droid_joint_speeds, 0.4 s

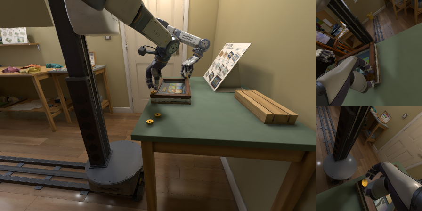R joints 49 66 -85 116 99 -57 -81, 313 -209 887, 0 0 -100, -46 89 0, 32, tips 15 23 125, 24 70 125, 6 70 125, -10 40 66, -21 40 59. L joints 67 0 -90 24 101 -100 -147, 554 96 861, 0 0 -100, 99 16 0, 17, tips 15 -30 124, 25 -61 125, 5 -63 125, -10 -43 56, -22 -42 51. Torso joints 809. Base. Camera 302 -887 1078, 4 92 -40, 100 -6 -3

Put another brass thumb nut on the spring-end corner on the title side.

[-0.11, 0.42, 0.14, -0.21, 0.40, -0.06, -0.54, 0.66, 0.000, 0.000, 0.000, 0.000, 0.000, 0.000, 0.000, 0.000, 0.000, 0.000, 0.000, 0.000, -0.001, -0.003, 0.002, 0.00, 0.00, 0.00, -0.01, 0.00, 0.00, -0.01, 0.97, 0.000, 0.000, 0.000, 0.000, 0.000, 0.000, 0.000, 0.000, 0.000, 0.000, 0.000, 0.000, 0.000, 0.000, 0.000, 0.000, 0.000, 0.000, 0.000]
